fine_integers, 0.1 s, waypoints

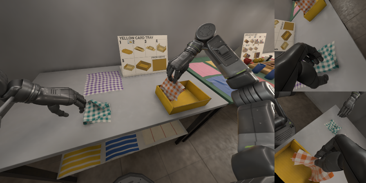R 465 -347 998, 0 0 -100, -20 98 0, 0, tips 15 38 125, 22 51 126, 1 52 126, -12 47 121, -28 49 109. L 441 140 940, 13 2 -99, -17 98 0, 37, tips 15 -20 124, 21 -73 125, 4 -73 125, -13 -74 122, -28 -76 109. Base. Head -18 34. Camera 158 -28 1272, 69 -26 -68, -31 -95 5
46544,-34651,99820,3199,-31246,-19,0,1453,3818,12527,2220,5109,12593,100,5225,12603,-1220,4679,12144,-2767,4934,10870,44141,13961,94047,-2641,29996,174,3737,1504,-2032,12422,2141,-7261,12515,389,-7276,12506,-1259,-7373,12162,-2788,-7588,10916,0,0,0,-3143,5944

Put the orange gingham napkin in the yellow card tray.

46711,-36416,97673,4885,-31023,-26,0,2059,7959,10331,1788,2703,11356,446,3992,11947,-1217,4668,12140,-2769,4979,10917,44160,13989,94056,-2623,29970,161,3750,1578,-1953,12415,2144,-7256,12517,393,-7244,12529,-1255,-7387,12175,-2780,-7516,10912,6,25,2,-3071,5937
